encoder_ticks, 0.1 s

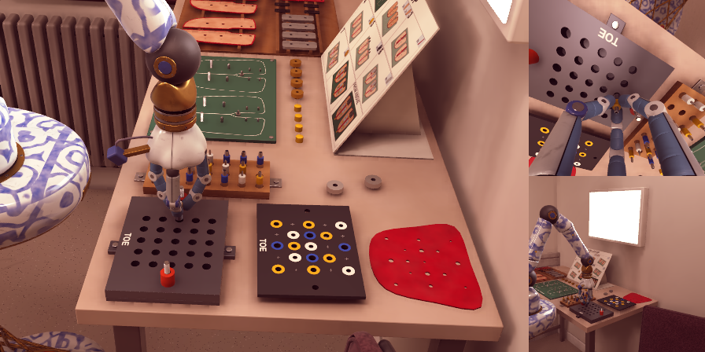R joints 10 17 0 129 0 34 -99, 397 -60 55, 0 0 -100, 3 100 0, 7, tips 0 -11 147, 10 5 147, -10 6 146. Torso joints 531. Base. Camera 513 -882 702, 1 81 -58, 100 1 4
2161,2238,2045,3519,2050,2437,925,7,0,-11,147,10,5,147,-10,6,146,531,0,0,2048

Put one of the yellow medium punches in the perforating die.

2161,2243,2045,3520,2050,2430,925,0,0,-3,142,-1,0,141,1,0,139,531,0,0,2048
